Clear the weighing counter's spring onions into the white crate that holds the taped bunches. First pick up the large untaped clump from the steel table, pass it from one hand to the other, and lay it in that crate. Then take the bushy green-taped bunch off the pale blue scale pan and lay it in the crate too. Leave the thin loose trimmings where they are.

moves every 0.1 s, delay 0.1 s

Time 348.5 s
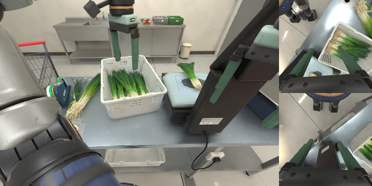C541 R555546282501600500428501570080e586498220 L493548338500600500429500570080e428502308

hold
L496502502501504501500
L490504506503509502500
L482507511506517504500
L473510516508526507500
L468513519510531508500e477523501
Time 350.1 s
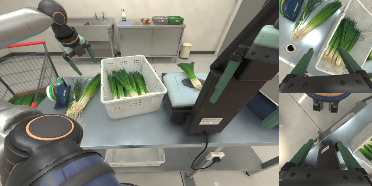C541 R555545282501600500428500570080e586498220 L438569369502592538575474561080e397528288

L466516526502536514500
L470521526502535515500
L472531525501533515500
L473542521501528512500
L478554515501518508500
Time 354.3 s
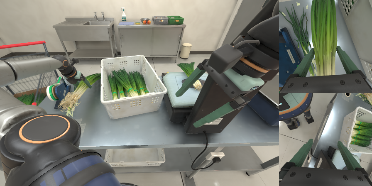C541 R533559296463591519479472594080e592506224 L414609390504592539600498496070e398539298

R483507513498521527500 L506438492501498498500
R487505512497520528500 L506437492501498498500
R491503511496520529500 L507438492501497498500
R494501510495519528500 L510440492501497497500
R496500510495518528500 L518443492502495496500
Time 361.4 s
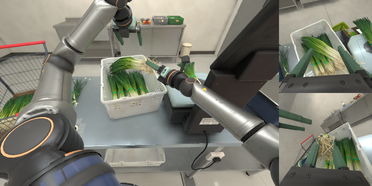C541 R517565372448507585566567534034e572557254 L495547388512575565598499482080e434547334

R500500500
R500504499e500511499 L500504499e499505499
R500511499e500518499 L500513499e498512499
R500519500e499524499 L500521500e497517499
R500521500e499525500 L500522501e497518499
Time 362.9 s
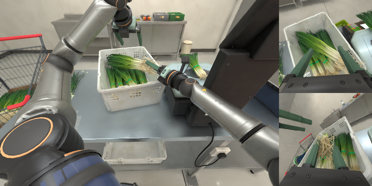C541 R516565372448506585566567535034e572558254 L495547388512575565598499482080e434547333

R501502500501500499500
R502504500502501496500
R503507501502502493500
R503510502503502491500
R503512502503502490500
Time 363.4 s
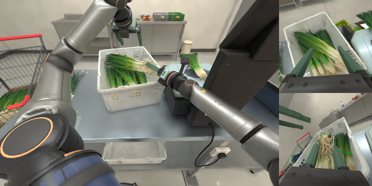C541 R518568373450508586572559536034e572559254 L495547388512575565598499482080e434547334

R503512503503503490500
R503511504502503491500
R502510505501502492500
R502510507499502493500
R502511508498503493500
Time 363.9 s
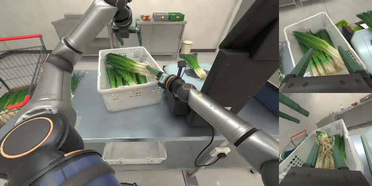C541 R518571374453508588579549538034e570562255 L495547388512575565598499482080e434547334

R501510506
R500509504496502495530
hold
hold
hold
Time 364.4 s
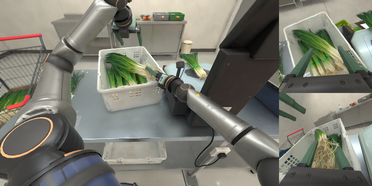C541 R518573375455511589581546535056e569560255 L495547388512575565598499482080e434547333

hold
hold
hold
hold
R502501500502499498516
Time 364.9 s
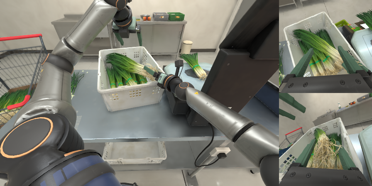C541 R519573375456513589582545534064e569558256 L495547388512575565598499482080e434547334

R502500500504498495500
R503499500505498491500
R505500500507498488500
R506499500508498486500
R504499499508498486500
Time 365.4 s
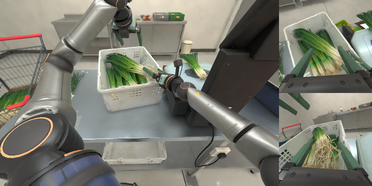C541 R520573375455513589588525541080e570559255 L495547388512575565598499482080e434547333

R503498496506498489500
R503497492504498492500
R507495486
R509495480501500498500
R509493474501500498500
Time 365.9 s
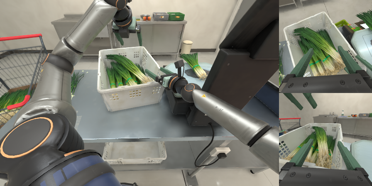C541 R523572369455513589589510544080e579555252 L495547388512575565598499482080e434547333

R508491471502499497500
R506491473502499496500
R504493479501500497500
R501496488501500498500
hold
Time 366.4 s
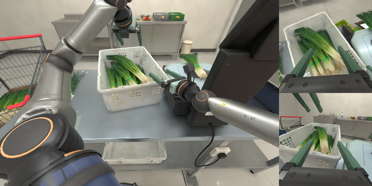C541 R526568357456512589590504544080e590544245 L495547388512575565598499482080e434547334

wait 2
R500500500
hold
R500499495 L506500501
R500497487 L516500504501501499500
R502494475 L531501507502502498500
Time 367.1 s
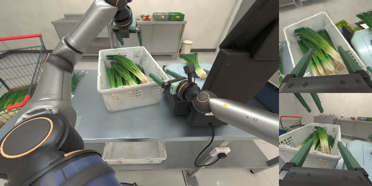C541 R526567355456512589590504544080e591543244 L497547388513575565598499482080e436547334

R503492462 L545503510502503497500
R505492452500501499500 L556503512502503497500
R508491445500502498500 L563503513503504496500
R510492443499503498500 L565502514503504495500
R511492443499503498500 L564503514503504496500
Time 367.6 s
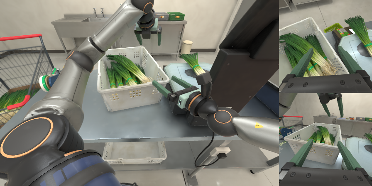C541 R529563331458513590591502542080e602528229 L525549394521571567597494476080e459547339

R511493447500502498500 L564504513503504496500
R510493450500502499500 L566506511503504496500
R507494460500502499500 L564510507503503496500
R505496471 L563516502502502497500
R503498484 L559521497
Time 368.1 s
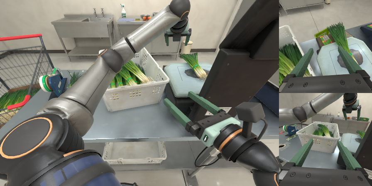C541 R534559305463514592593500538080e609520212 L560553400529567568595489470080e486546336

L555524493
R500500499 L542521493
L529515495
L518509497
hold
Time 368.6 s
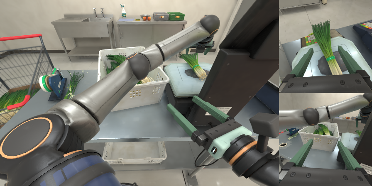C541 R535559302463514592593500538080e609520210 L583564397530567568595488469080e504546327

hold
hold
hold
L503509504
L505519508
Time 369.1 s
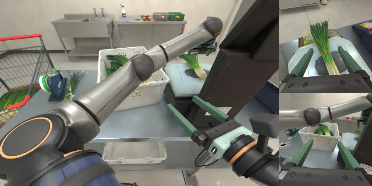C541 R535559302463514592593500538080e609520210 L584565397531566568594488469080e505546327

L507527510500499500500
L507529510
L505527507500499499500
L503521505
L502519503
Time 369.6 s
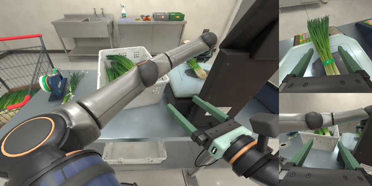C541 R535559302463514592593500538080e609520210 L587579401530566568595487471080e509551324

L502517502501500500460
L501510501500500500460
L500503500500500500460
L500499499500500500460
L500500500500500500490
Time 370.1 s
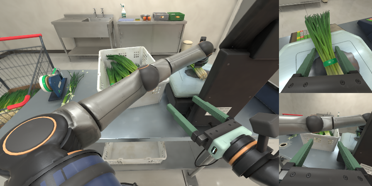C541 R535559302463514592593500538080e610520210 L588585402530566569595487471054e509553324

L500500500500500500490
L500500500500500500490
L500501500500500500490
hold
hold
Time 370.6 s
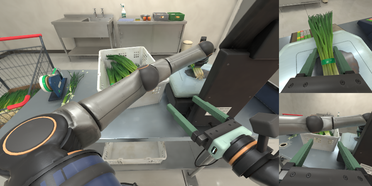C541 R535559302463514592593500538080e609520210 L587584402529566569595488471050e509553324

hold
hold
L500491500500501500500
L499481500
L493471500
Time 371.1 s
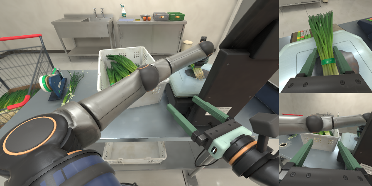C541 R535559302463514592593500538080e609520210 L587582402530567568595488471050e509551324

L485465498
L476460497
L467456495
L460456494500499500500e462487519
L456460494500498500500e462489516
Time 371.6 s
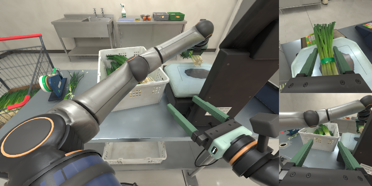C541 R535559302463514592593500538080e609520210 L575562400530566569595488471050e494546333

L451469494500496500500e461494514
L445478494500495500500e458500513
L441489493500493500500e456504511
L439498493500491500500
L439502493500491500500
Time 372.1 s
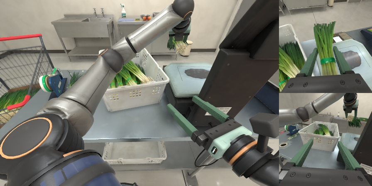C541 R535559302462514592593500538080e610520210 L547550397524566571597488479050e471547339

L439503493500491500500
L439504492499490500500
L439504492499490500500
L438504493500490501500
L439504493500491501500
